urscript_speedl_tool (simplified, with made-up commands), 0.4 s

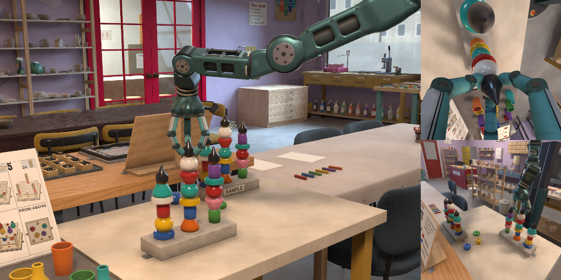R -63 280 1321, 2 97 -26, 8 -26 -96, 27, tips 0 -22 152, 19 11 152, -19 11 152. Base. Camera 549, 0 19 98, 100 1 0

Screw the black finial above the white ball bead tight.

speedl(in_tool([0.002, 0.000, 0.002, 0.00, -0.51, 1.93]), a=5)
rq_move(234)
set_thumb([0.000, -0.007, 0.005])
set_index([0.007, 0.003, 0.007])
set_middle([-0.006, 0.004, 0.006])
set_base([0.000, 0.000, 0.000])
